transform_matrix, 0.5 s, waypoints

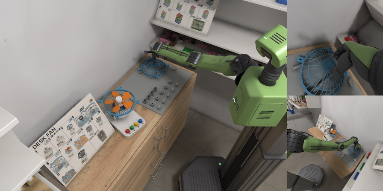R 480 -698 897, 0 -2 -100, 1 -100 2, 35, tips 15 22 125, 24 71 125, 6 71 126, -10 40 66. Base. Camera 545 692 2041, 1 -67 -74, -100 -2 1
matrix: 1.000 0.007 0.001 0.480 0.007 -1.000 -0.017 -0.698 0.001 0.017 -1.000 0.897; gripper: 0.035; thumb: 0.015 0.022 0.125; index: 0.024 0.071 0.125; middle: 0.006 0.071 0.126; ring: -0.010 0.040 0.066
base: 0.000 0.000 0.000

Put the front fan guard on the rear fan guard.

matrix: 0.998 0.064 0.001 0.480 0.064 -0.998 -0.017 -0.698 0.000 0.017 -1.000 0.873; index: 0.023 0.071 0.125; middle: 0.006 0.072 0.126
